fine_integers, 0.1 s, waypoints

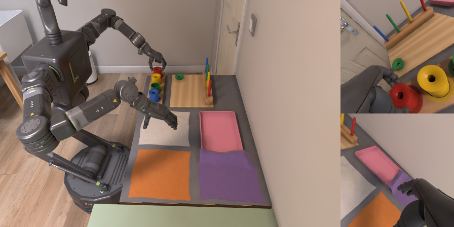R 530 -262 212, 0 0 -100, 97 26 0, 96, tips 15 -12 123, 21 106 124, 4 106 125, -13 107 122, -28 104 102. L 395 373 81, 0 1 -100, -98 -17 0, 48, tips 15 -14 124, 24 -77 125, 6 -76 125, -10 -43 56, -22 -41 51. Base. Camera 696 -934 891, -13 73 -67, 99 14 -4
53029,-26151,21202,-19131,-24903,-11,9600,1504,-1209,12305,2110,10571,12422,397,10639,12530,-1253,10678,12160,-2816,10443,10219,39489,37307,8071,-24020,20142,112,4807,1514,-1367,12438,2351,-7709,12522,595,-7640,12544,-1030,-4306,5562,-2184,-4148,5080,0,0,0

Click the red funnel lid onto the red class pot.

53052,-26138,21194,-19143,-24939,-91,9600,1492,-1200,12307,2112,10562,12425,393,10631,12533,-1256,10666,12164,-2816,10434,10224,39467,37333,8049,-24110,20217,66,5234,1512,-1085,12436,2356,-7962,12512,594,-7901,12544,-1054,-4340,5540,-2141,-4144,5078,11,61,0
